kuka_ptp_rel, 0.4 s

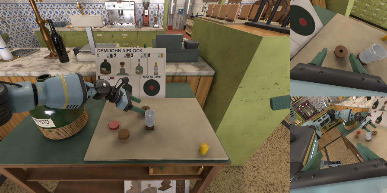R joints 87 38 -9 124 -61 89 2, 372 -146 359, -4 90 -43, 98 -4 -19, 110. L joints -59 138 69 76 -36 29 -61, 685 175 66, 41 -69 -59, -86 -50 -1, 71. Torso joints 363. Head 15 36. Camera 214 23 480, 78 21 -59, 26 -97 0

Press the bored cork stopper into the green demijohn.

R: PTP_REL {A1 0.09, A2 -0.04, A3 -0.08, A4 0.05, A5 -0.05, A6 -0.04, A7 0.10}
L: PTP_REL {A1 -0.66, A2 3.27, A3 -0.71, A4 -1.10, A5 0.01, A6 -2.27, A7 1.09}
